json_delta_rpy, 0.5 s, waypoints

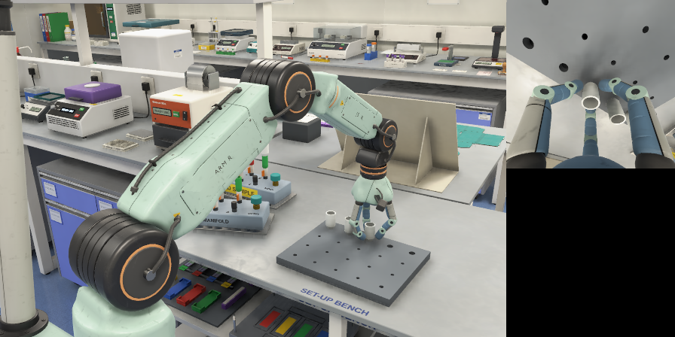R 606 -104 42, 1 0 -100, -12 99 0, 29, tips 0 -22 147, 20 11 146, -20 11 147. Base. Camera -403 -520 635, 74 56 -37, 59 -81 -4

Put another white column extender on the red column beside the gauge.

{"arm": {"position": {"x": 0.2, "y": 0.0, "z": -0.4}, "rotation": {"roll": 0.1, "pitch": 0.4, "yaw": 0.3}, "grip": 0.05, "thumb": {"thumb_x": 0.0, "thumb_y": 8.2, "thumb_z": -1.6}, "index": {"index_x": -8.1, "index_y": -4.8, "index_z": -2.7}, "middle": {"middle_x": 8.5, "middle_y": -4.9, "middle_z": -2.6}}, "base": {"forward": -0.4, "left": 0.1, "turn_left": 0.0}}
